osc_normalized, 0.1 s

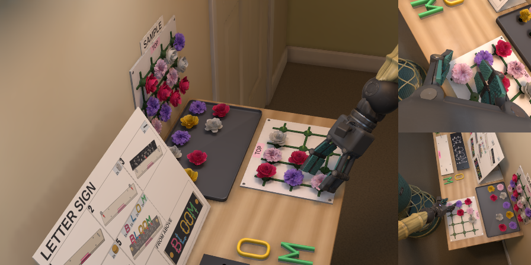R 552 -34 48, 27 59 -76, 92 -40 1, 60. Base. Camera 110 869 963, 52 -58 -62, -77 -64 -5

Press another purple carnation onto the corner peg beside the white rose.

[0.004, -0.001, 0.058, 0.000, 0.000, 0.000, -0.07, 0.000, 0.000, 0.000]
